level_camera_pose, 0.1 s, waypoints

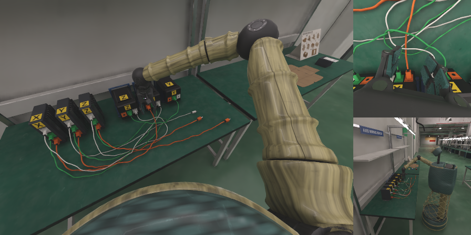R -174 553 584, 0 100 4, -99 0 -12, 60. Base. Head -8 47. Camera 677, 0 73 68, 100 0 0
R457638396500600504401500488060 B500500500 E500500

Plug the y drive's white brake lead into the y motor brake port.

R484638406501600503407500536060 E501499
